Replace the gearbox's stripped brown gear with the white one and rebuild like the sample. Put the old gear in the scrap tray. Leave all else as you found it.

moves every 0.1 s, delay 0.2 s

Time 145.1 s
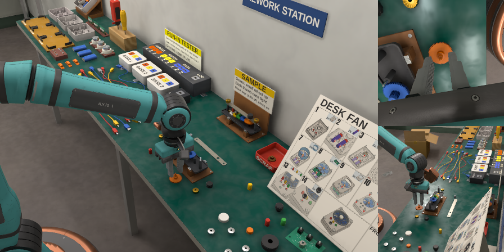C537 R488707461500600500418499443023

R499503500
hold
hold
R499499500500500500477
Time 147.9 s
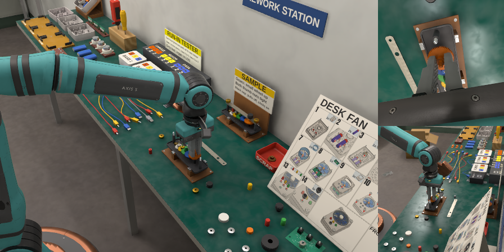C537 R503695471500600500418500443012

hold
hold
hold
R498499500500500500513
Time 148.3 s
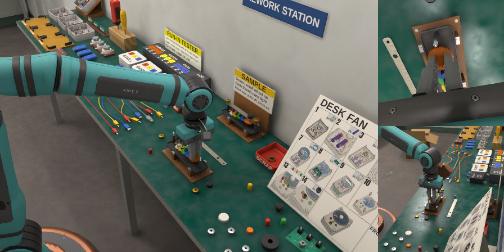C537 R503697471500600500418500443012

hold
hold
hold
hold
hold
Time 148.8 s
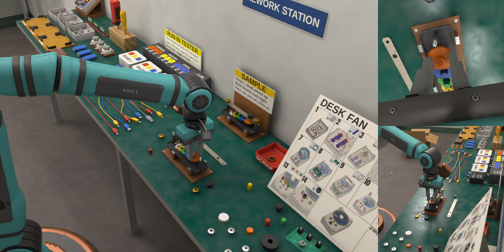C537 R503697471500600500418500443025

R499489500
R498481501
R492476504
R483479508
R469487516
R455496524
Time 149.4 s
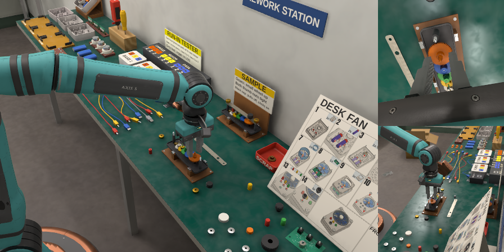C537 R502692472500600500418500443025

R446506530
R441512532
R441517532
R443519531
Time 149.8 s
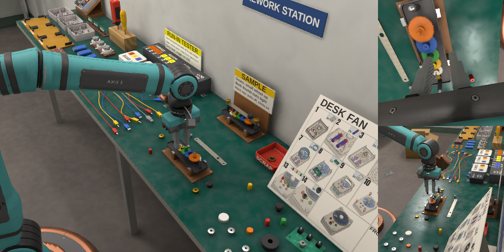C537 R488691479500600500418500443025

R450521526
R460520521
R474518513
R486515507
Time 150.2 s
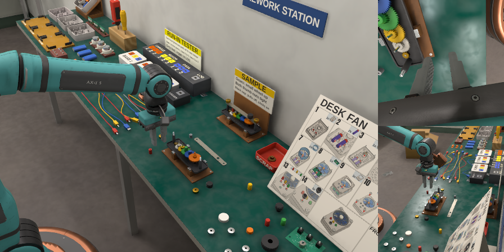C537 R470698489500600500418500443025

R495511502
R499507500
hold
hold
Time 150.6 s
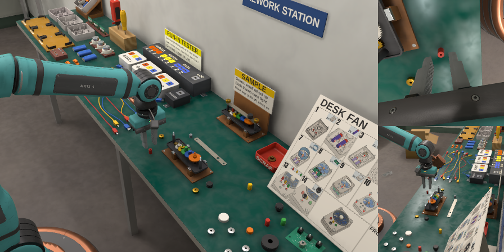C537 R465703492500600500418500443025

hold
R499499500
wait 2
R499506500
R499512499
R499515499
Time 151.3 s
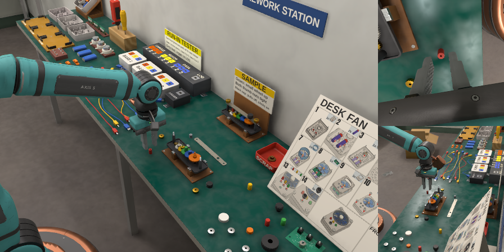C537 R465704492500600500418500443025

R499513499
R499508500
R499505500
hold
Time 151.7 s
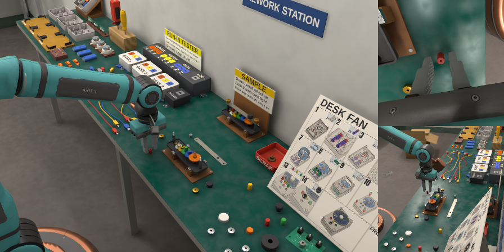C537 R465709492500600500418500443025

hold
hold
R500499499500500500475
hold
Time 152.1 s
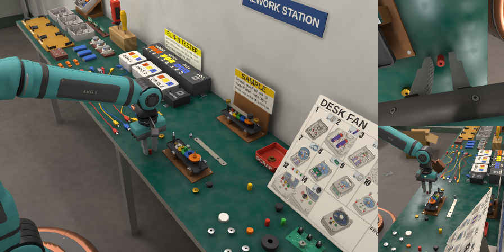C537 R465710492500600500418500443025

hold
R499499500
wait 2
R500490499
R503481499
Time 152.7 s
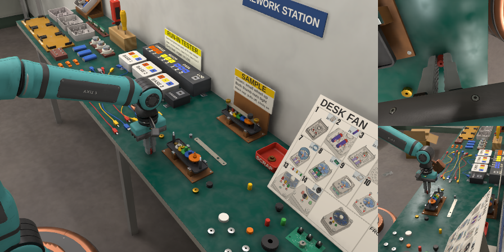C537 R465710492500600500418500443010

R514470498
R527465498
R540465496
R547467496
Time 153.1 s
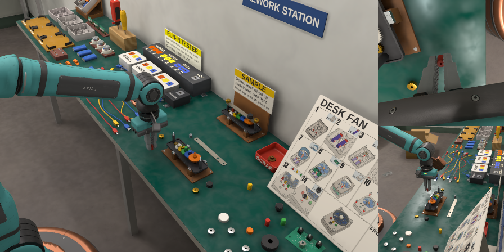C537 R469702491500600500418500443010

R547474495
R542481496
R531490496
R520495498
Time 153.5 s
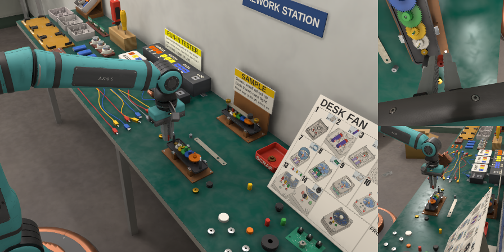C537 R484693490499600500418500443010

R511500498
R505501499
hold
hold
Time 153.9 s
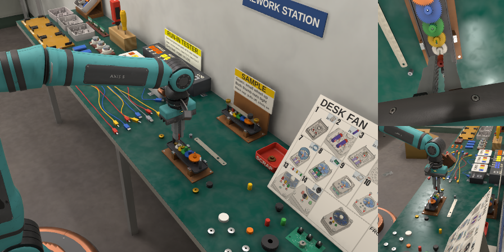C537 R490692490500600500418500443010

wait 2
R498501501
R498504501
R498505501
hold
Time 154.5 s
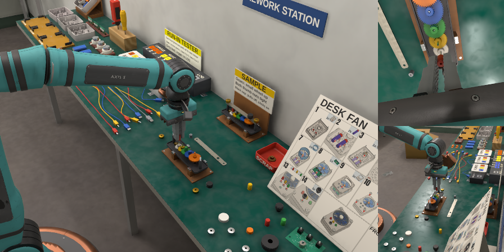C537 R490693490500600500418500443010

R499501500
hold
hold
R499505500
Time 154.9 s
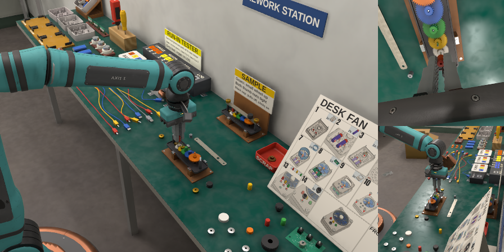C537 R490694490500600500418500443010

R499510500
R499511500
R499508500
hold
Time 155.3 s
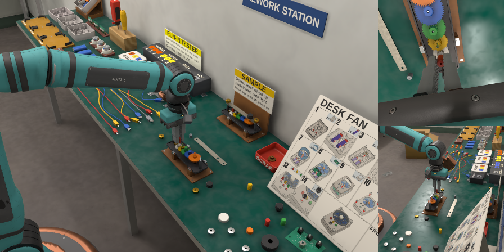C537 R490697490500600500418500443010

R499501500500500500514
hold
hold
hold
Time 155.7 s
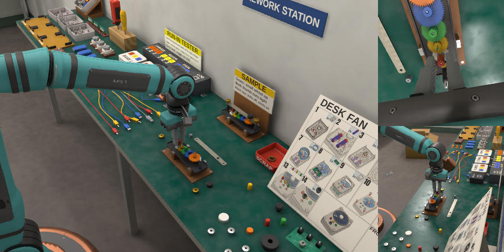C537 R490698490500600500418500443024

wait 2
R499490500
R499481500
R501473505
R504473512
R510484526
